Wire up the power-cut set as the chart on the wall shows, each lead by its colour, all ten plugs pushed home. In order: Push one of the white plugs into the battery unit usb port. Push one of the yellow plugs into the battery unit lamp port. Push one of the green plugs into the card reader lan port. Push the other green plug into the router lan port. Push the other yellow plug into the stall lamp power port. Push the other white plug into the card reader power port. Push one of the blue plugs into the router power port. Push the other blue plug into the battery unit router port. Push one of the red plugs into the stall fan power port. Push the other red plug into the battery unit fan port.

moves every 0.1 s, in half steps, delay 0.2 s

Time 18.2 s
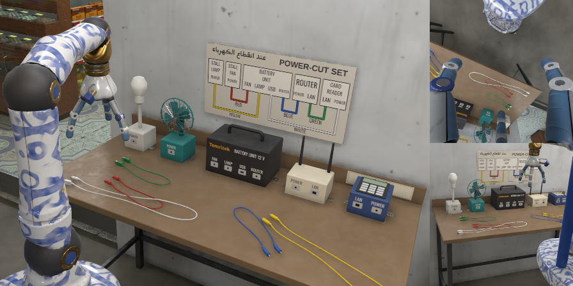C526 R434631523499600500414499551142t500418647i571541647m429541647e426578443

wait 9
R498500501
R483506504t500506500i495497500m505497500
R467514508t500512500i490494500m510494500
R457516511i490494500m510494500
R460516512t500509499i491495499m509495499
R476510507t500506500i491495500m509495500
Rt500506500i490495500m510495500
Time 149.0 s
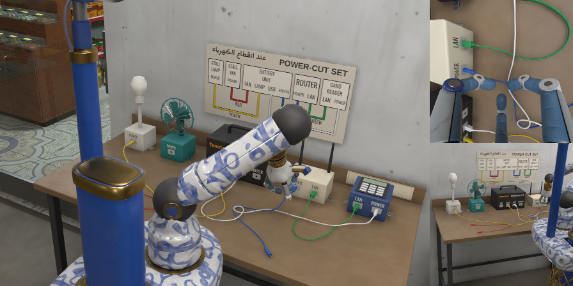C526 R571709576533592520421539453023t500480633i517510633m483510633e552608494

R475500456499566498500e478480525
R475500456499566498500e484486526
R478498457499566498500e484488526
R476498458499568498500e485490525
R475500459499568498500e488494522
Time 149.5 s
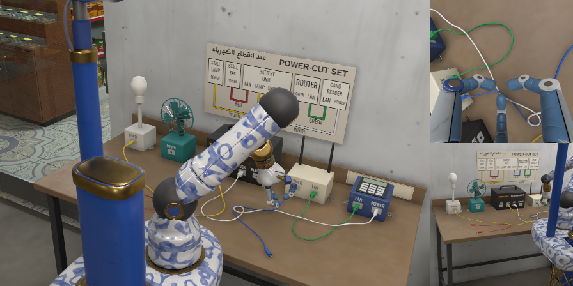C526 R565709564540592499408540506023t500480633i516510633m483510633e545601500

R475500456497566499500e491496518
R474500455497566499500e493496514
R473502453497566499500e493496512
R472504451497566499500e494496506
R469508446497564499500e497496499
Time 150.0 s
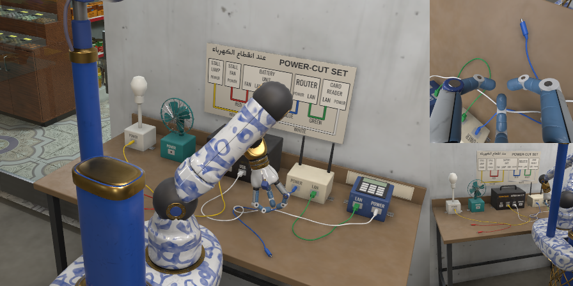C526 R558709551533591475428541556023t500480633i516510633m483510633e542600504

R468514442499562498500e500498493
R474528440497554499500
R482542445498542501500
R492550460498524501500e505508514
R500546476e494502531
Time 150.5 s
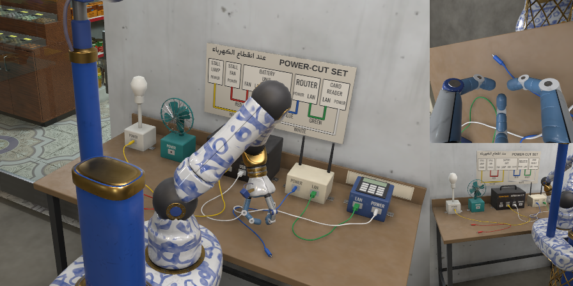C526 R551715536517591461465542584023t500480633i516510633m483510633e543600503

R502526489500502500500e491498523
R502508496
hold
hold
Rt500506503
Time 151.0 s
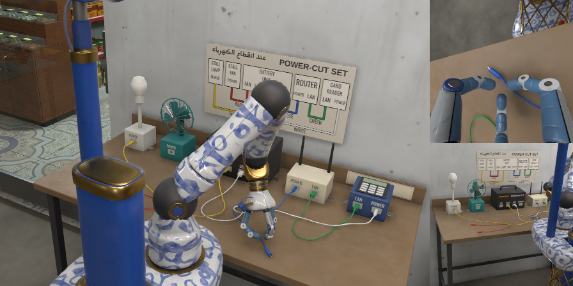C526 R551721532515590460468543585023t500480633i516510633m483510633e542600507

Rt500509505
Rt500515498
Rt500520489
Rt500520488
Rt500518486
Rt500517485
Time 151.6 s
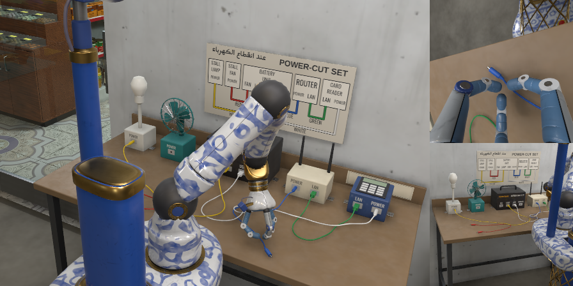C526 R551721532515591460468543585010t500499629i516510633m483510633e542600507

Rt500515483
Rt500514483
Rt500510487
hold
hold
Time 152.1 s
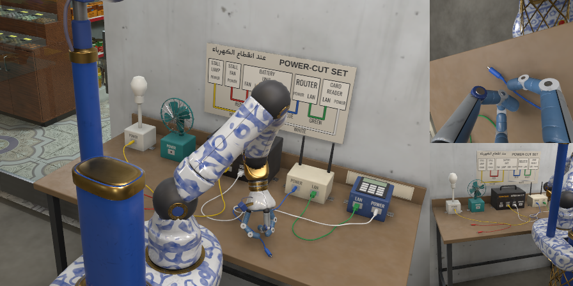C526 R551721532515591460468543585026t500524606i516510633m483510633e542600507

R506514484
R513530469501502502500e507506500
R513536472t500500501e501504516
R507532486e494504531
R502520496e494502523
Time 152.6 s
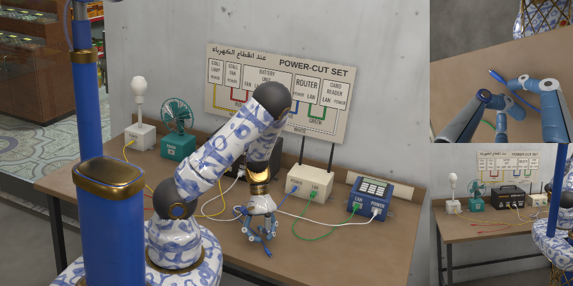C526 R553726528514591460469542585028t500528601i516510633m483510633e543601508

hold
Rt500500498
hold
R500500500i493496502m507496502
Ri493496501m507496501
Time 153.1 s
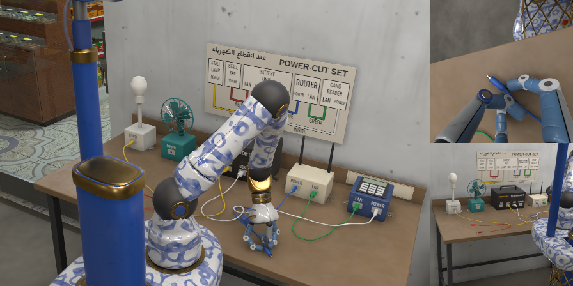C526 R554729527514591461469542585028t500528600i516510633m483510633e542602511

Ri493495501m507496502
Rt500500501i492495499m507496501
Ri491494497m509495498
Rt500500502i490495495m510494495
Ri490496495m509496495
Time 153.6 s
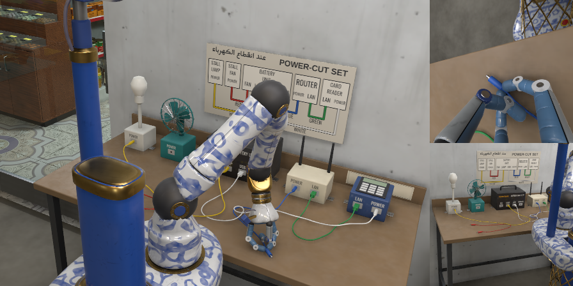C526 R554729527514591461469542585015t500528601i509503635m491503636e542602511

Ri490498495m509498495
Rt500500498i490500495
hold
Rm510499495
hold
